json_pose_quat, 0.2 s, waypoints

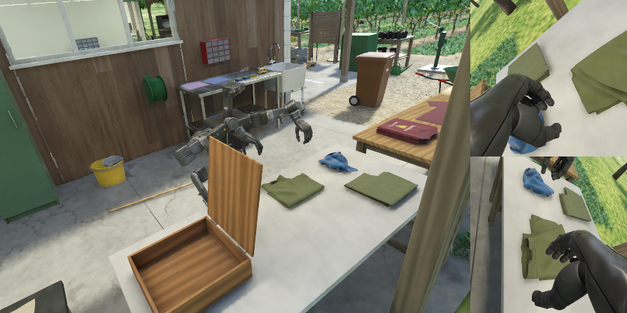R 385 -94 233, 1 0 -100, 59 81 0, 65, tips 15 7 124, 21 87 125, 4 87 125, -13 87 122, -28 89 109. L 488 227 222, 0 0 -100, -100 2 0, 30, tips 15 -24 124, 21 -69 125, 4 -70 125, -13 -70 122, -28 -72 109. Base. Camera 1489 -1027 982, -71 52 -47, 63 78 -9
{"right": {"position": [0.385, -0.094, 0.233], "rotation": [0.003, 0.310, 0.951, 0.002], "gripper": 0.065, "thumb": [0.015, 0.007, 0.124], "index": [0.021, 0.087, 0.125], "middle": [0.004, 0.087, 0.125], "ring": [-0.013, 0.087, 0.122], "little": [-0.028, 0.089, 0.109]}, "left": {"position": [0.488, 0.227, 0.222], "rotation": [0.001, 0.701, -0.714, -0.002], "gripper": 0.030, "thumb": [0.015, -0.024, 0.124], "index": [0.021, -0.069, 0.125], "middle": [0.004, -0.070, 0.125], "ring": [-0.013, -0.070, 0.122], "little": [-0.028, -0.072, 0.109]}, "base": [0.000, 0.000, 0.000]}

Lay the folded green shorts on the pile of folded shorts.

{"right": {"position": [0.401, -0.094, 0.232], "rotation": [0.003, 0.324, 0.946, 0.001], "gripper": 0.060, "thumb": [0.015, 0.011, 0.124], "index": [0.021, 0.085, 0.125], "middle": [0.004, 0.086, 0.125], "ring": [-0.013, 0.084, 0.122], "little": [-0.028, 0.087, 0.109]}, "left": {"position": [0.500, 0.220, 0.221], "rotation": [0.001, 0.696, -0.718, -0.003], "gripper": 0.038, "thumb": [0.015, -0.018, 0.124], "index": [0.021, -0.075, 0.125], "middle": [0.004, -0.075, 0.125], "ring": [-0.013, -0.076, 0.122], "little": [-0.028, -0.078, 0.109]}, "base": [0.000, 0.000, 0.001]}
